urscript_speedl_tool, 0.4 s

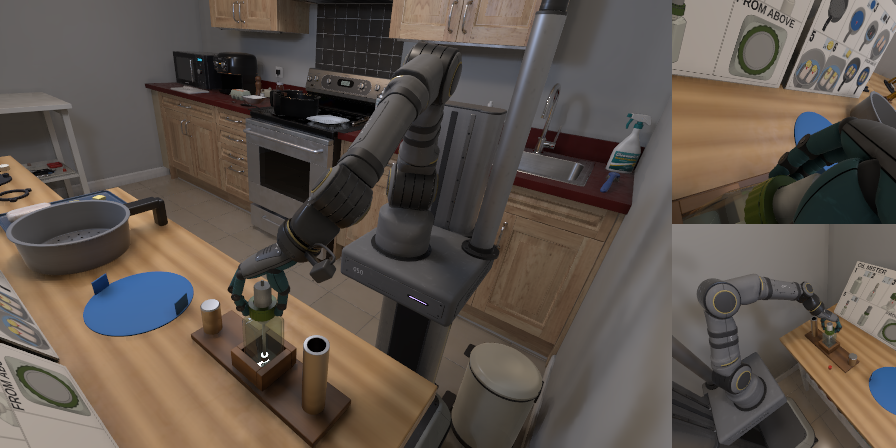R -88 362 409, 0 100 0, -99 0 10, 36, tips 11 14 104, 19 61 105, 5 65 105. Base. Camera 500, 3 46 89, 100 -7 0

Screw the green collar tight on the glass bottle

speedl(in_tool([0.001, 0.000, 0.000, 0.02, 0.00, 0.21]), a=5)
rq_move(209)
set_thumb([-0.009, -0.021, 0.002])
set_index([0.002, 0.013, 0.001])
set_middle([0.000, 0.006, 0.000])
set_base([0.000, 0.000, 0.000])
